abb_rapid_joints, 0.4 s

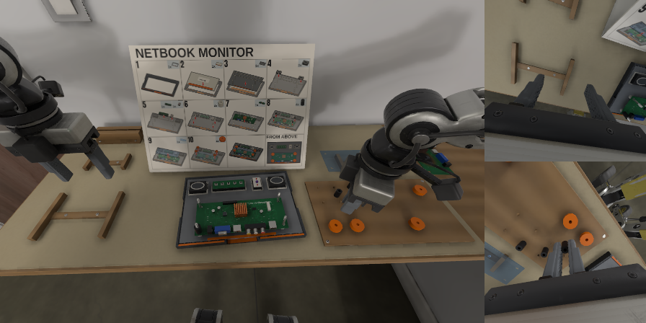R joints 113 54 -121 128 -87 72 5, 341 -202 902, 0 0 -100, -91 41 0, 12. L joints 127 79 -122 124 -82 90 52, 338 326 964, 0 0 -100, 15 -99 0, 70. Torso joints 382. Base. Head 4 47. Camera 119 5 1254, 68 4 -73, 7 -100 0
T_ROB_R: MoveAbsJ [112.8,53.9,-121.4,128.2,-87.2,72.0,4.5], vmax, fine, tool0;
T_ROB_R: g_MoveTo 11.6;
T_ROB_L: MoveAbsJ [126.9,78.5,-122.3,124.4,-82.1,89.6,52.3], vmax, fine, tool0;
T_ROB_L: g_MoveTo 70.1;
Set_torso [381.7];
Set_base [0.0,0.0,0.0];
Set_head [3.8,47.1];

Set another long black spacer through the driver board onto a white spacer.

T_ROB_R: MoveAbsJ [114.5,43.9,-114.9,127.0,-80.3,73.8,6.6], vmax, fine, tool0;
T_ROB_R: g_MoveTo 8.9;
T_ROB_L: MoveAbsJ [126.8,78.6,-122.4,124.4,-82.2,89.4,52.3], vmax, fine, tool0;
Set_torso [382.9];
